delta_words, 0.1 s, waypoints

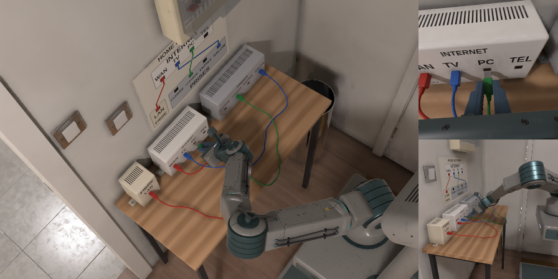R -169 1513 800, -59 65 48, 63 0 78, 14. Base. Camera 1574, -9 87 48, 100 10 0

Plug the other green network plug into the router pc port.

R left 4 away 3 close 14 B500500500
